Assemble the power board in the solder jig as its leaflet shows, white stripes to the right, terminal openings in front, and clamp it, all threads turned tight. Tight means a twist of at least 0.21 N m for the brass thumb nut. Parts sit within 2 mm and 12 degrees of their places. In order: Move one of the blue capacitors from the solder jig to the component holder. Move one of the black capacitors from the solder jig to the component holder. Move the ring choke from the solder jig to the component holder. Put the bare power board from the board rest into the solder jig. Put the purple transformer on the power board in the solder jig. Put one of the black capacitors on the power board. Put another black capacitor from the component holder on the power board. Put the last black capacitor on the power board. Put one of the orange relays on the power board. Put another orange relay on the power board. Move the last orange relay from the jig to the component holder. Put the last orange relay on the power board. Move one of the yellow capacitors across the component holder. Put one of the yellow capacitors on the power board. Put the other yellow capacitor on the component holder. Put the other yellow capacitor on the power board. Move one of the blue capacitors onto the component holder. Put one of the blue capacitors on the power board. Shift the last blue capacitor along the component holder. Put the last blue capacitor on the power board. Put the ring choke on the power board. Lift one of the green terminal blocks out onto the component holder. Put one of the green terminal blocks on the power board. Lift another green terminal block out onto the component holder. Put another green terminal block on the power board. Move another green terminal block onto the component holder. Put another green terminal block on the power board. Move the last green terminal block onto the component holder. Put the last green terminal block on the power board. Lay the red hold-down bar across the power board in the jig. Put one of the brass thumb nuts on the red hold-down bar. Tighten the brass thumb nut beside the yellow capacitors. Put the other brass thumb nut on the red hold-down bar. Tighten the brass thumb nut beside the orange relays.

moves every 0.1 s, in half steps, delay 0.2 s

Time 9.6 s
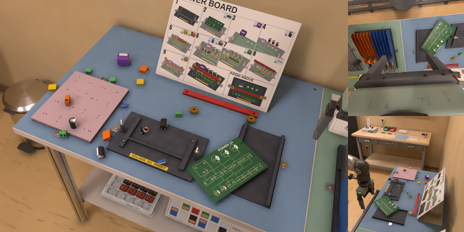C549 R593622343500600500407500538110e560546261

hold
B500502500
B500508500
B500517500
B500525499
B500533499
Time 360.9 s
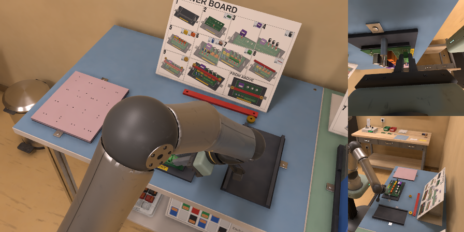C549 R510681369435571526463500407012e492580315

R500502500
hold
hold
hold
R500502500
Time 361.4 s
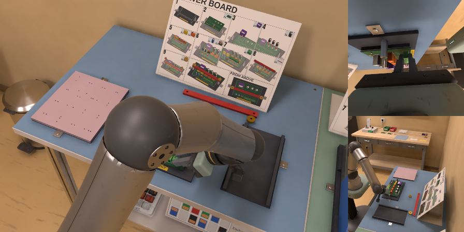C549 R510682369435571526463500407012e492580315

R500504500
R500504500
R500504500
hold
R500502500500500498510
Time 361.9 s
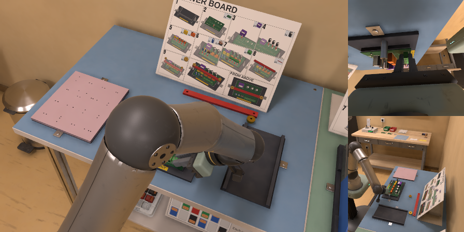C549 R510683369435571526463500407012e493581315

R500502500500500498509
hold
hold
hold
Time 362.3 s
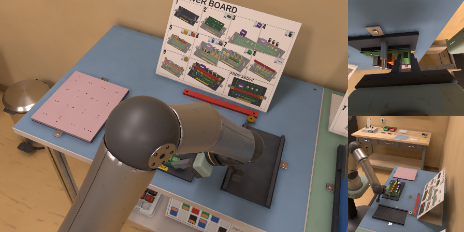C549 R510683369435572526463500407021e492581315

hold
R500494500
R500488500
R500480500
R502472504498500498500
R509468517497500492500
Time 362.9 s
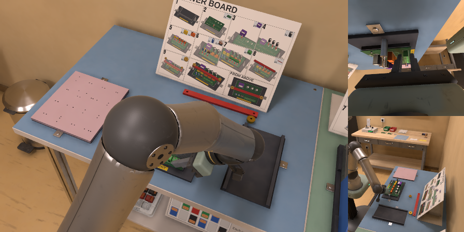C549 R510680369435572526463500407021e491580314

R518470531493500485500
R529474548491500481500
R537480565492500477511
R550486584490500475500
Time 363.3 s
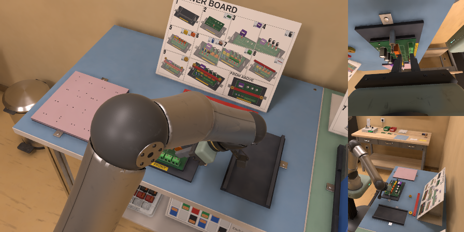C549 R513674374441578523463500407021e488578314

R559490601490500471500
R562496607490500471500
R560500607490500471500
R562508607490500471500e512560585
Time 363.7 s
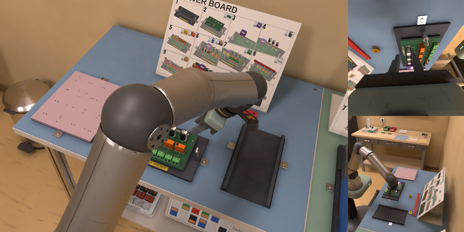C549 R526671397460590516463500407032e491585327

R561512605490500471500
R557518600490500471500
R554524590490502471500
R545530573492502475500
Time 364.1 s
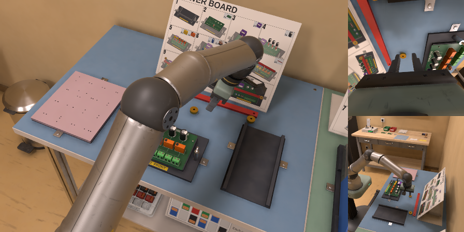C549 R539673420480598508463500407032e494601346

R536534559492500477500
R523534538493500483500
R511532521497500488500
R508522507
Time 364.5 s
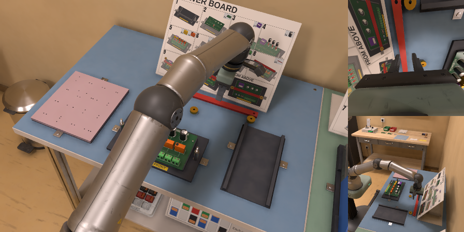C549 R547680433496600501463499407032e497618358

R502514502
R502508500
hold
hold
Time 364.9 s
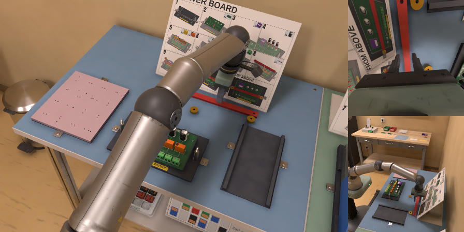C549 R548683434499600501463500407032e496619359

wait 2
R500508500498498498500
R500516498
R498526498
R500528500
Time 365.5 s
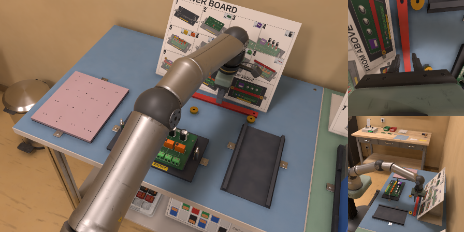C549 R547685434500600500464500407032e496620360

R500522502
R500514500
hold
hold
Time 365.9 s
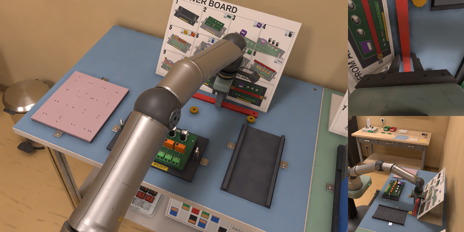C549 R547690434500600500464500407032e496620360

hold
R500500500500500500468
hold
hold
hold
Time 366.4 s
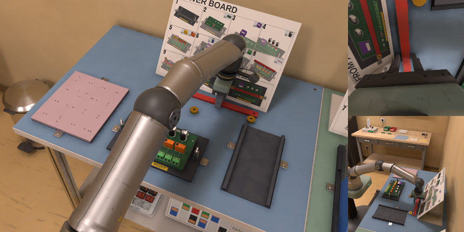C549 R547690434500600500464500407024e496620360

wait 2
R500494500
R500488500
R500478500
R500472498
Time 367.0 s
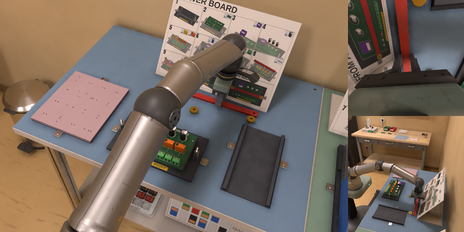C549 R547689434500600500464500407021e496620360

R496464496
R489458489
R472454476
R457452461
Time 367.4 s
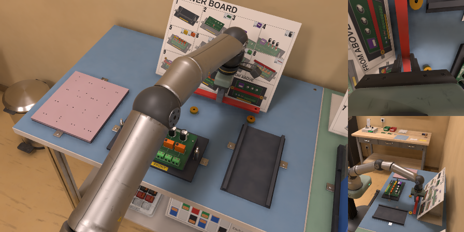C549 R547683433500600500464500407021e496618359

R442454446e443410454
R431460435e434408443
R419468428
R415476422498502500500
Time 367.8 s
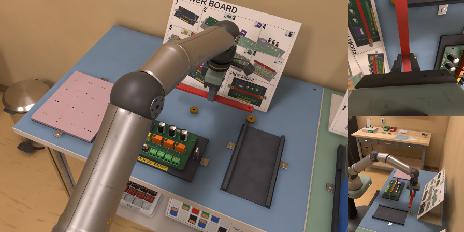C549 R534672421501600501464501407021e483597348

R414482419
R412488419
R415494424500500502500
R421498428
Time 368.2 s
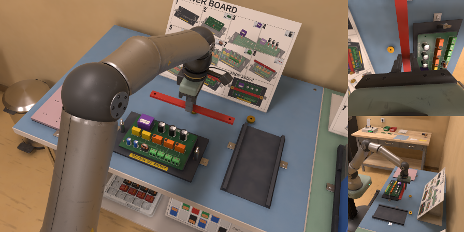C549 R515668404501600500463501407021e470581330

R434502439
R445506452
R462510467
R476510478
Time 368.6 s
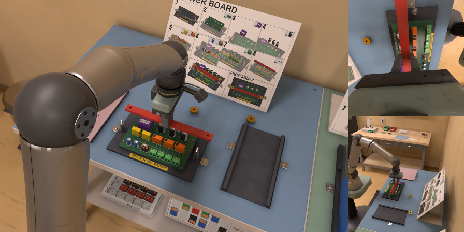C549 R500669390500600501463501407021e464573315

R487512489
R494510496
hold
hold
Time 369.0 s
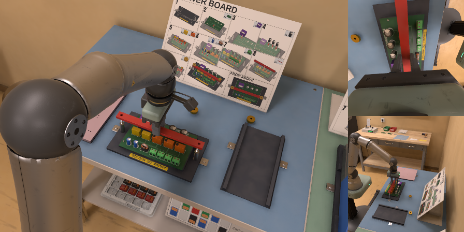C549 R496671387500600500463500407021e463572313

hold
hold
R500500500500502500500
hold
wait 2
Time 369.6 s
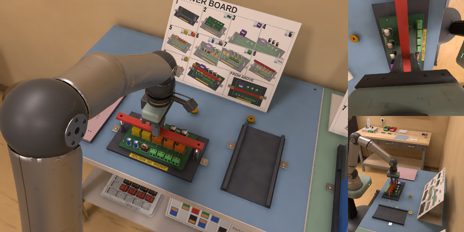C549 R496672387500600500462500407021e463572313

R500500502498498500500
R498502502496498500500
R498504500
hold
R500504500
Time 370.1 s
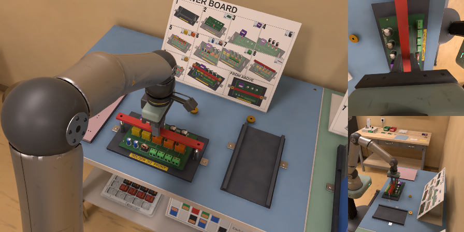C549 R496672387500600499463499407021e463573314

R500506500
R500506500
R500506500
hold
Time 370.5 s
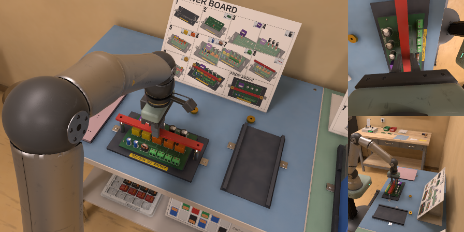C549 R496673387500600498463499407021e463573314

hold
hold
R500506500
R500512500
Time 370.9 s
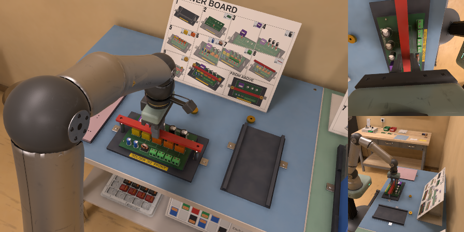C549 R496674387500600498463499407021e463573315

R500514500
R500512500
R500510500
R500506500
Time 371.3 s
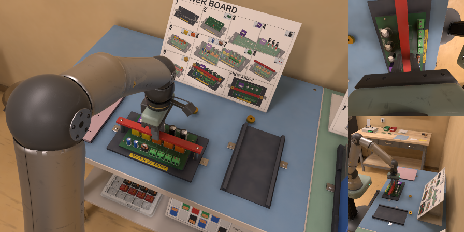C549 R496677387500600498463499407021e463574316

R500502500
hold
R500500500
hold
R500500500500500500510
R500500500500500500509
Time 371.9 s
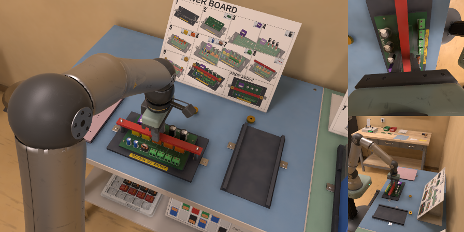C549 R496678387500600499463499407021e464574317

hold
hold
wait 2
R500496500
R502488500
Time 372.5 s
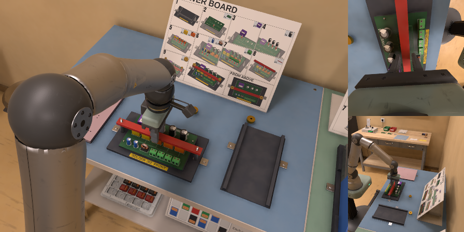C549 R496678387500600499463499407030e464574317

R506480504500506500500
R511478513500514500500
R524480532500522500500
R537486549500530500500
